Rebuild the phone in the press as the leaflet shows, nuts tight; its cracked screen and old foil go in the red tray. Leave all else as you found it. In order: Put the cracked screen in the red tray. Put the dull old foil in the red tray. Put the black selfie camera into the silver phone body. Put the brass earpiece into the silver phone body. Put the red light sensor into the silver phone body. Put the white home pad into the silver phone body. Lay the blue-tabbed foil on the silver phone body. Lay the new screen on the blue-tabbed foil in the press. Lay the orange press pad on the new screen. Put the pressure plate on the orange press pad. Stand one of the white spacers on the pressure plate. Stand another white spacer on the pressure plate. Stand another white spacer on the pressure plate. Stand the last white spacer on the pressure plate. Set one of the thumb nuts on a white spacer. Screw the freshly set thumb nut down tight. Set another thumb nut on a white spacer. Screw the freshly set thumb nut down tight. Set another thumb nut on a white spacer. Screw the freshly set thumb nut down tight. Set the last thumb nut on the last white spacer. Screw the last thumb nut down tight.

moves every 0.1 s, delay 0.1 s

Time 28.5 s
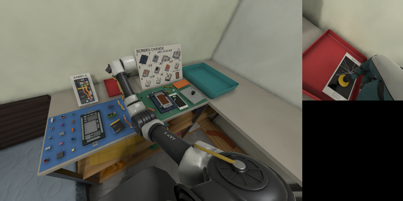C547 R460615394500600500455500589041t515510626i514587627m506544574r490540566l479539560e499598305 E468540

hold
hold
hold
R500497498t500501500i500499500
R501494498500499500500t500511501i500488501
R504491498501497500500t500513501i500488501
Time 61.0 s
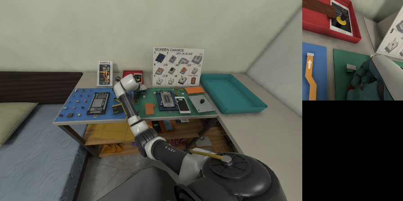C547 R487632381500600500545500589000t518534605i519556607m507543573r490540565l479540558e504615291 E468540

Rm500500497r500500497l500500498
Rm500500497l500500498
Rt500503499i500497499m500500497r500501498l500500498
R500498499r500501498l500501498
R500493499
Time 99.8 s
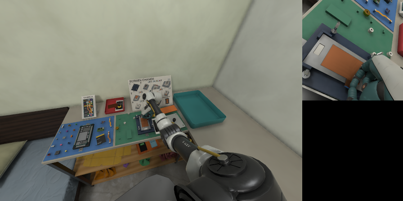C541 R496669385523597503403524489000t517539607i519551608m507545562r490542556l478541551e525613312 E468540

Rt500494500i499507500m500500501r500500501l500500501
Rt500494501i499510500m500499505r500500503l500500503
Rt500495500i499508500m500499506r500499503l500499503
Rm500500506r500498507l501498506
Rm500500506l500499503
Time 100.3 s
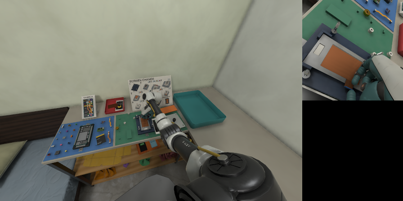C541 R496669385523597503403524489005t517533607i518561608m507544567r490542559l478540554e525613312 E468540

R500496499500500501500m500500505r500500504l500500503
R501492499500500504500m500499504r500500502l500500502
R502486499499500508500r500500502l501499503
R503479499498500513500
R502476499498500515500
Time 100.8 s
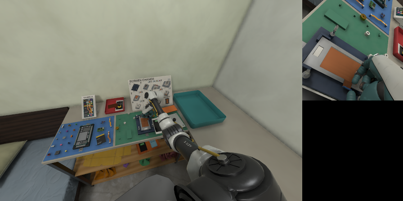C541 R496665385516599502402516488005t517532607i518561608m507543573r490540565l479539559e528614312 E468540

R502480499498500513500
R501487498498500509500
hold
R499497499
hold
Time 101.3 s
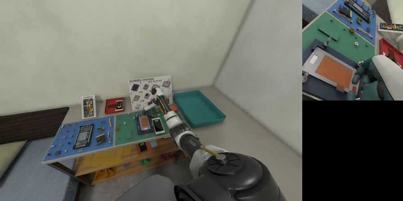C541 R496659384500600500401500488005t517532607i518561608m507543574r490540566l479539560e536613313 E468540

hold
R500504497500496500500
R500510496500492500500
R499517496500488500500
R499521496501486500500
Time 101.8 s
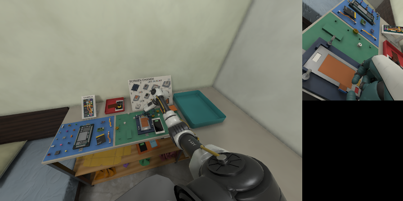C541 R496662384500600500402499481005t517532607i518561608m507543574r490540566l479539560e535612314 E468540

R499518496501489500500
R499511496500494500500
R500505497
hold
hold
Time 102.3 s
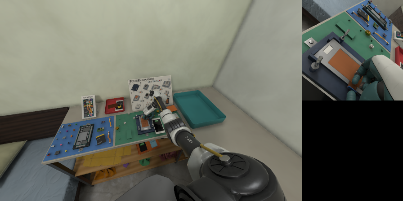C541 R496669383499600500405499468005t517532607i518561608m507543574r490540566l479539560e530608317 E468540

hold
Rt500505500i500494500
hold
Ri501494500
Ri501494499
Ri501495499m499500501
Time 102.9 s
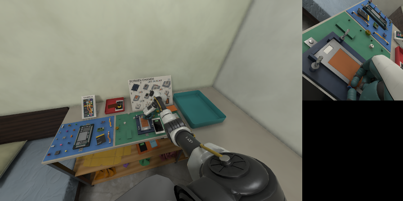C541 R495669383499600500405499468000t517537607i519555608m507543574r490540566l479539560e530608317 E468540

Rt500497499i500499499
Rt500501498i500497498m500500499r500500499l500501499
Rt501504497i501495497m500500497r500500497l501500497
Ri501495498l501500497
Rm500500497r500500497l501500497
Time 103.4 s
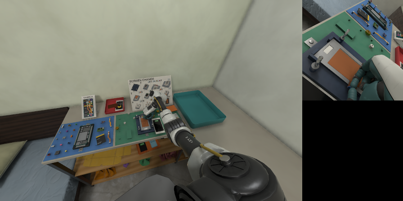C541 R495669383499600500405499468000t517537605i520551607m506543572r490540564l479539558e530608317 E468540

Rm500500497r500500497l501500497
Rt500504498m500500497
Ri500496498m500500497r500500497l500500498
R500497499m500500497r500500497l500500498
R499496499500501500500
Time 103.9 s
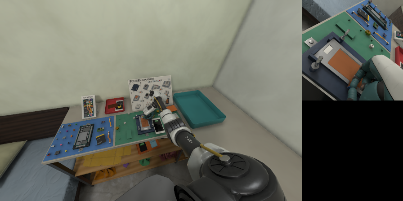C541 R495669383499600500405499468000t517537606i519550607m506543568r490540560l479539554e530608317 E468540

Ri501496498m500500497r500501498l500501498
R499498498
hold
Rm500501498r499501499l500501499
hold
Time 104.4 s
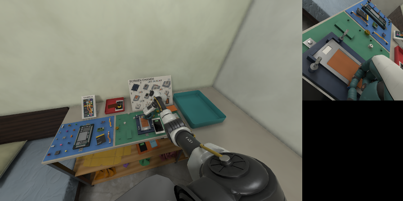C541 R495669383499600499405499469000t517537606i520550607m506543564r491541558l479540552e530609317 E468540

hold
R500498498501503500500t501505498m500501499r500501499l500501499
R500497497501505500500
R501498497
R500499498
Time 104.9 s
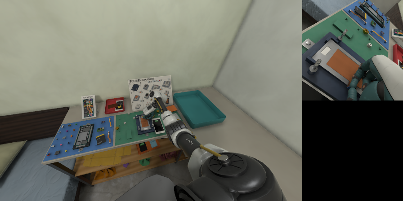C541 R495669383499600500404499473000t518538606i520550607m506545562r490542556l478542551e531611315 E468540

hold
hold
hold
hold
hold
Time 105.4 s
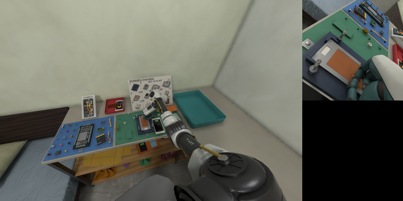C541 R495669383499600500404499473000t518538606i520550607m506545562r490542556l478542551e531611315 E468540

hold
R501498498
hold
hold
hold
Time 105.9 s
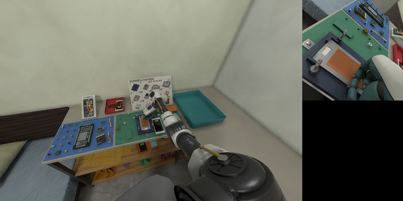C541 R495669383499600500404499473000t518538606i520550607m506545562r490542556l478542551e532611315 E468540

Rt500502499i500498499
Rt500499500i500499500
Rt500498500i500502500
Rt500496500i500504500
Rt500492501i499512500m500499503r500499502l500499501
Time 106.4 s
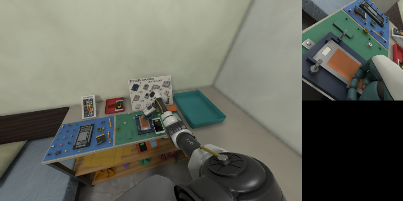C541 R495669383499600500404499473000t517536606i520551607m506545562r490542556l478542551e532611315 E468540

Rt500496500i499510500m500499506r500497503l501498505
Rt500499500i499507500r500499506l500499504
Rm500500506r500499504l501498504
R500494499i499500500m500500506r500500503l500499504
R500487499r500500502l501499504
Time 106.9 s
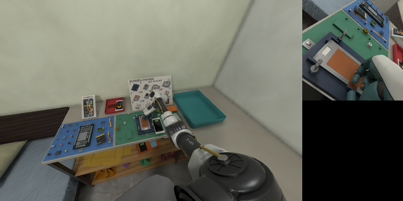C541 R495669383499600500404499473005t517532606i519562608m506544570r490540562l478539555e532611315 E468540

R500481498m500500503r500500502l500501503
R500478498r500500502l500500502
R499482498m500500501r500500502l500500501
Rr500500502
hold
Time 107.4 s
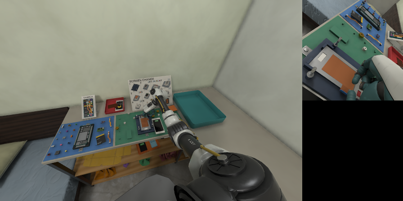C541 R495661383499600500404499473005t517533606i518561608m506544574r490540565l478539559e534612315 E468540

R500498499
hold
hold
R500502498500503498500
R500507499501505496500
R499513498501508494500
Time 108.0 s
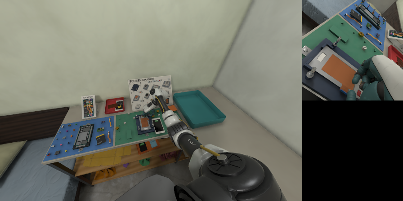C541 R496662383501600500403501476005t517533606i518561608m506544574r490540566l478539559e534612314 E468540

R499516498501509494500
R500514498501507496500
R500509499501503498500
hold
R500500499
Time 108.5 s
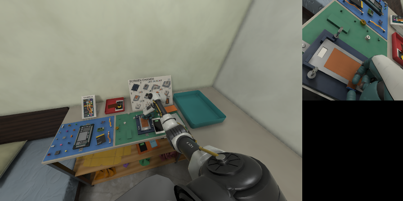C541 R496669383508600501401508486005t517533606i518561608m506544574r490540566l478539559e532615312 E468540

R500498499
hold
Rt500505500i500495500
hold
Ri501495500
Ri501495500
Ri501495500
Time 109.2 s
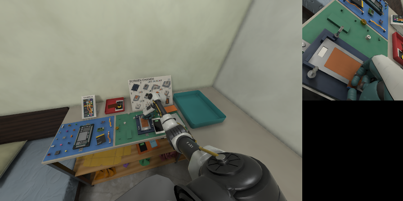C541 R496669383508600501401508486000t517537606i518557608m506544574r490540566l479539559e532615312 E468540

Rt500501500i500495500
Rt500502500
Rt500503500i500498500
Rt500504500
Rt500501499i500498498
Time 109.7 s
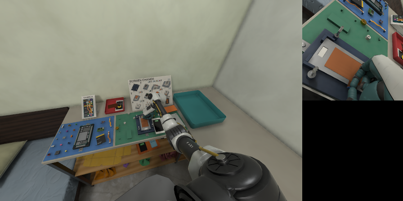C541 R496669383508600501401508486000t517539606i519552608m506544574r490540566l479539559e532615312 E468540

Ri501497498m500500498r500501498l500500498
Rm500500497r500500497l501500497
Rt501502499i501497499m500500497
Rm500500497r500500497l501501498
R499498499500499500500m500500497
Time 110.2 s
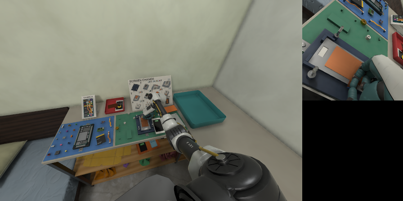C541 R496669383508600501401508486000t517538606i520551607m507544571r490540563l479539557e532615312 E468540

R499498500500497500500r500501498l500501499
hold
Rl500500499
hold
hold
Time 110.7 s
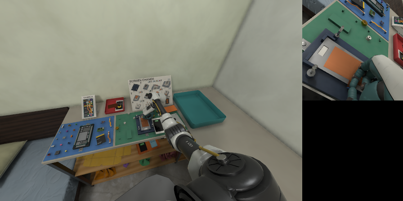C541 R496669383508600501402508483000t518539606i520551608m507544568r490541561l479540555e531614313 E468540

R499498498501501497500t500504498i500496498m500500499r499501499l500500499
R499499499501503494500t500505497m500500497r499501498l500501498
Ri501495497r500501497
R499498499i501495497m500500497l500501498
Rm500501497r500501498l500501498
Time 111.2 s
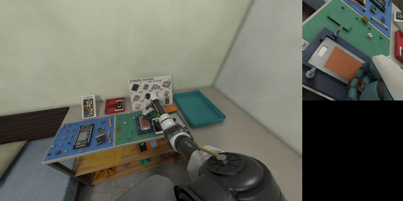C541 R496669383513599502402513486000t517538606i519551608m507544566r490542559l478541553e529614312 E468540

Rr500501498
hold
hold
R499499498501500499500
hold
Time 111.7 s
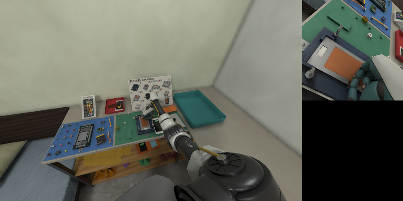C541 R496669383513599502402513486000t517538606i519550608m507545563r490543556l478542551e529614312 E468540

R499499498500501499500
hold
hold
hold
R499499498
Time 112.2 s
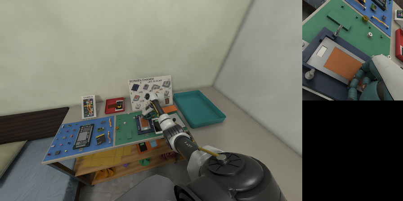C541 R495669383515599502402515487000t517538606i519550608m507545563r490543556l478542551e528614312 E468540

hold
hold
hold
R499499498
R499498498
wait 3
Rt501503499i501498499
Rt500499500i500499500
Rt500498500i500502500
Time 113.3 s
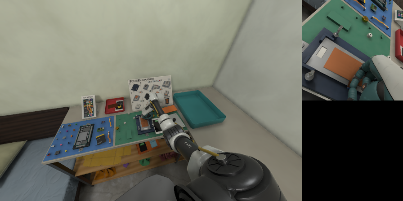C541 R495669383515599502402515487000t517538606i519550608m507545563r490543556l478542551e528615312 E468540

Rt500495500i499505500
Rt500494500i498511500m500498503r500499502l501498502
Rt501497500m500498507r500498506l500499502
Ri499506500m500499509l501498505
Rr500499503l500500504
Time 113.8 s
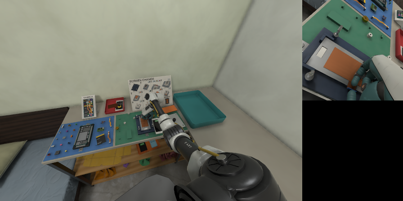C541 R495669383515599502402515487004t517532606i518559608m507543566r490541559l478540553e528615311 E468540

R500496499m500500502r500500502l500499503
R500492499500499502500m500500502r500500502l500500502
R500485499500499506500m500500502r500500503l500500502
R501479499499500509500
R502477499499500509500r500500502l500500502
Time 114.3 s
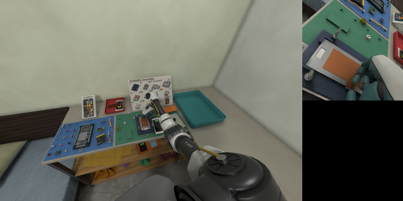C541 R495667383511599502402511486004t518533606i518561608m507543573r490541564l478540557e530614312 E468540

R502480499499500508500
R501487498499500505500
R499493498l501499500
Rl501499500
hold
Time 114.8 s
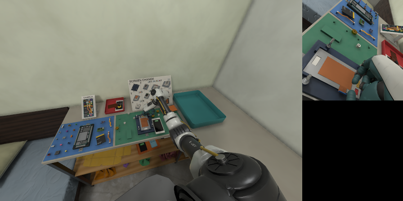C541 R495659383500600500401500486004t518533606i518561608m507543574r490541566l478540559e536614312 E468540

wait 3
R500499499
hold
hold
R500498499
hold
hold
Rt500497505i499505507m499500505
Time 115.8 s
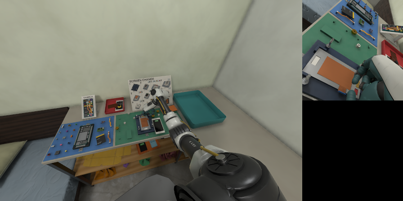C541 R495659383500600500401500486004t518533606i518561608m507543574r490540566l479539559e536614313 E468540

Rt500485514i500518515m498505523
Rt501468518i502533517m498527544
Rt499464513i506538509m500549544
Rt498470504i504523503m502558529
Rt497483498i504509499m501536509
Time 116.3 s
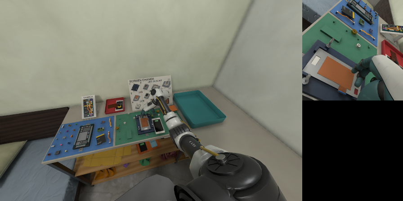C541 R495659383500600500401500486074t518499625i521600626m505576622r490540566l479539559e536614313 E468540

Ri502503499m501520501
hold
hold
hold
hold
R505495498t500506501i500496501m500497499
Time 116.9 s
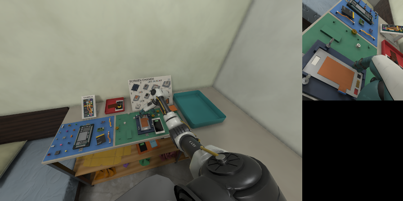C541 R495659383500600500401500486096t515488623i524605624m506606626r490540566l479539559e536614313 E468540

R513492498t500510501i500491501m500489499
R529493497t500509501m500490500
R542495496i500494500m500494500
R552497495t500505501
R554498495t500501500m500499500
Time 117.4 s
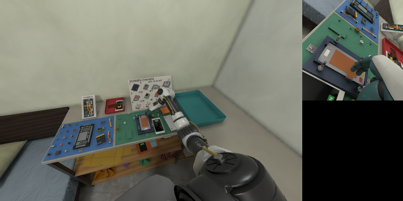C541 R509657382500600500401500486083t515498624i524596625m506596625r490540566l479539559e546614312 E468540

R555498495
R555498495
R555498495
R555499495
R552500495
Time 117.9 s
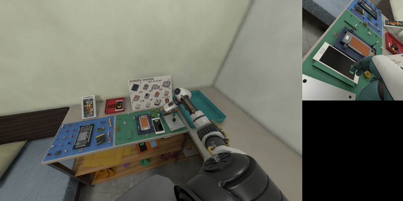C541 R537657380500600500401500486082t516499624i524595625m506595625r490540566l479539559e569608308 E468540

R549501496
R534504497
R518507497
R506505498
hold
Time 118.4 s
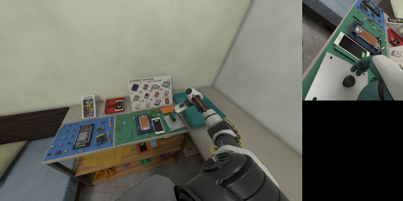C541 R555660379500600500401500486082t516499624i524595625m506595625r490540566l479539559e578601307 E468540

R499498499500500500500
hold
R499499498
R499504498500501500500
R500508499500502500500
R505508500
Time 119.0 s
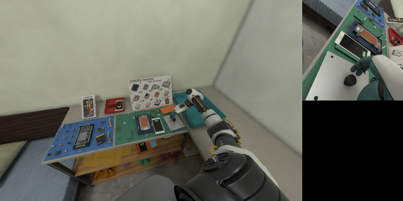C541 R555661379500600500401500486082t516499624i524595625m506595625r490540566l479539559e578601307 E468540

R510505501
R513502500
R514500500
R511500499i499495501m500495501
Ri499493502m500493501
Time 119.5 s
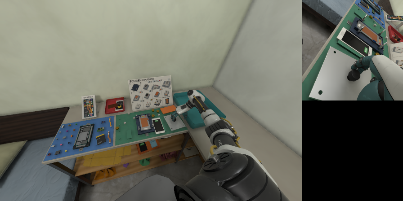C541 R559664380498600500401498488087t516499624i524600624m506601625r490540566l479539559e577601309 E468540

R502499498i499492502m500492501
R498499497i499492502m500491501
R498496497i499492501m501491500
R499492498m501493500
R501488499i500496500
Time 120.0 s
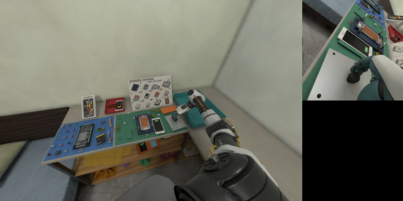C541 R559664379499600500401499488081t516499624i523594626m506595625r490540566l479539559e578601308 E468540

R500486498
R500489498i500499500m500498500
Ri500502500m500502500
Ri500504499m500504500
Rm500504500
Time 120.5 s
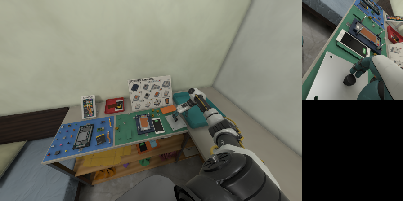C541 R559660380500600500401500488077t516499624i523591626m507591625r490540566l479539559e580600308 E468540

Rm500503500
Ri500501500
hold
R499497498
hold
hold
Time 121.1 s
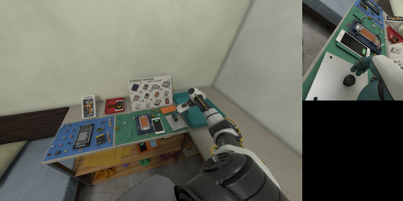C541 R559660379499600500401499488081t516499624i524595625m507595625r490540566l479539559e580600307 E468540

hold
R493499494
R485499489500499500500
R473499482500498500500
R463498476500497500500
R456499470500497500500
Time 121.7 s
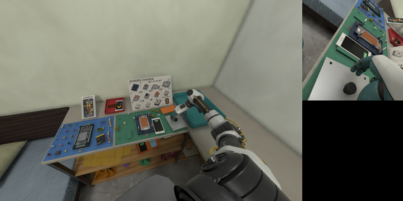C541 R553660376500600500401500486081t516499624i524595625m507595625r490540566l479539559e582601304 E468540

R454499468500497500500
R452500468500496500500
R452501469500496500500
R455504470500496501500
R460508473500497501500
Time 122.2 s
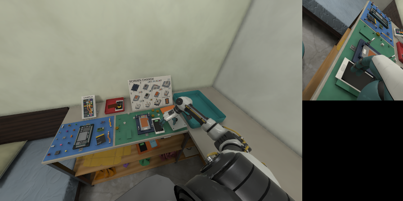C541 R530661361500600500402500480081t516499624i524595625m507595625r490540566l479539559e583608296 E468540

R473513482
R488514492500499500500
R498510498
R500503500
hold
